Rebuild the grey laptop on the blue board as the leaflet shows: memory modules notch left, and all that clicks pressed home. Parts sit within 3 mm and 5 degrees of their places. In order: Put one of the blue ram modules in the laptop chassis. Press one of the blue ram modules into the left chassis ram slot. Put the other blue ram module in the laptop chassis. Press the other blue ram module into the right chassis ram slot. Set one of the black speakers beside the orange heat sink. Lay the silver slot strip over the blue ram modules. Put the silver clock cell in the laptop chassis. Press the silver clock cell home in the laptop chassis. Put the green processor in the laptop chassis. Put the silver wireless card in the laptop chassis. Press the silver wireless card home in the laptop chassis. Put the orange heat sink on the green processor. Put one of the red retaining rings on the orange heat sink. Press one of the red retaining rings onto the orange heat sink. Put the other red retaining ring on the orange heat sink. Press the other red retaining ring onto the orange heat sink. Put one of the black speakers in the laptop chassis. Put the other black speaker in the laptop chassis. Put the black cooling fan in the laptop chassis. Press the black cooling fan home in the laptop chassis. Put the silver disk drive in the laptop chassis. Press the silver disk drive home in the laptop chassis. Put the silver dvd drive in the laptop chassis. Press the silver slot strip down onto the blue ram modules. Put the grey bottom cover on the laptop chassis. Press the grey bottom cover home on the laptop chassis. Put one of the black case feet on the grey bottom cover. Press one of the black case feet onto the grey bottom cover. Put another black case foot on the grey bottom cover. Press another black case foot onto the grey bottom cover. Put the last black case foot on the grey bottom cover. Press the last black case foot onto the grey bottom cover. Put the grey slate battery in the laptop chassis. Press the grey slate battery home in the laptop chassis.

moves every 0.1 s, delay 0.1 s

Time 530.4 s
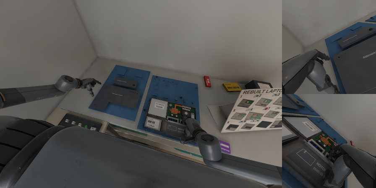C557 R564654285501600505519495598018t517523608i526570609m506544575r487540567e623556220 L405649359518598499484502401071t517513622i529396624m506456575r487460567e372551268 E515557

hold
R500500499
hold
Ri500499500
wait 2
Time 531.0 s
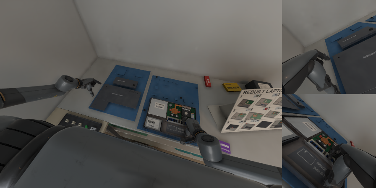C557 R564654285501600505519495598018t517522608i526571609m506544575r487540567e623556220 L405649359518598499484502401071t517513622i529396624m506456575r487460567e372551268 E515557

hold
Ri500498500
hold
hold
hold
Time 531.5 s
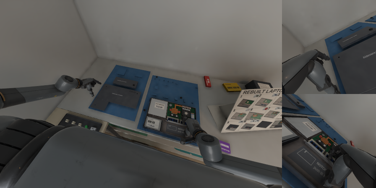C557 R564654285501600505519495598019t517522608i526571609m506544575r487540567e623556220 L405649359518598499484502401071t517513622i529396624m506456575r487460567e372551268 E515557

hold
hold
Ri500498499
hold
hold
hold
hold
hold
hold
Ri500497499
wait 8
Ri500497500
hold
